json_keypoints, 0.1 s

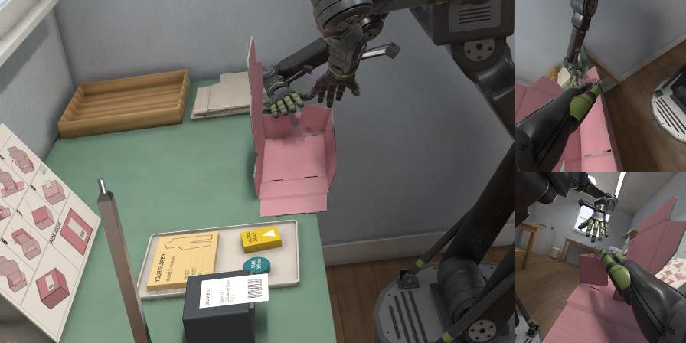R 376 -159 796, -33 63 -70, 8 76 65, 29, tips 56 104 74, 27 143 97, 4 153 102, -18 145 98, -40 123 85. L 293 56 902, 9 7 -99, -13 99 6, 23, tips 60 -98 81, 27 -138 104, 4 -133 118, -17 -137 105, -40 -122 87. Base. Camera 416 1632 1598, 5 -89 -46, -99 1 -14
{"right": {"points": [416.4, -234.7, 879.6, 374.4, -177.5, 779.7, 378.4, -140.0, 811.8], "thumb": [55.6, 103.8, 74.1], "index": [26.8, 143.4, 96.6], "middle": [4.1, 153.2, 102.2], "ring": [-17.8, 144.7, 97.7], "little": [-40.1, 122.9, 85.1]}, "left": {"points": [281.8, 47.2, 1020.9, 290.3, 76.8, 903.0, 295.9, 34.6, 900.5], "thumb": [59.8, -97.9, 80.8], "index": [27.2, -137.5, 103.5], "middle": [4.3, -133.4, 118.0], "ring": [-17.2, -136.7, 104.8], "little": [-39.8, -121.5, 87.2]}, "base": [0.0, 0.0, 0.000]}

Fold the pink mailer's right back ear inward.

{"right": {"points": [416.1, -233.5, 870.4, 369.2, -178.5, 771.4, 374.8, -140.4, 802.4], "index": [27.4, 142.8, 97.1], "middle": [4.1, 153.3, 102.6], "ring": [-18.1, 145.2, 97.2], "little": [-42.9, 114.9, 93.1]}, "left": {"points": [282.2, 47.0, 1020.8, 292.2, 65.4, 902.2, 294.8, 45.7, 901.0], "thumb": [36.8, -79.9, 94.8], "index": [29.2, -114.5, 119.5], "middle": [5.3, -39.4, 71.0], "ring": [-10.2, -35.7, 78.8], "little": [-23.8, -40.5, 84.2]}, "base": [-0.1, 0.1, 0.000]}
